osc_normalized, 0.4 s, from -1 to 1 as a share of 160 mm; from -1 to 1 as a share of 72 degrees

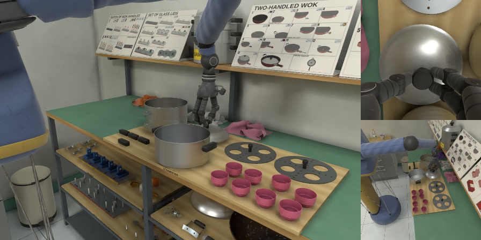R 871 -65 92, -3 0 -100, -100 -1 3, 28, tips 0 -25 175, 15 26 177, -15 25 177. Camera -44 -806 473, 68 67 -31, 70 -71 0

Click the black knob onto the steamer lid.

[0.000, 0.002, -0.049, 0.000, 0.000, 0.000, 0.80, 0.000, -0.181, 0.080, 0.000, 0.161, 0.055, 0.000, 0.154, 0.055]
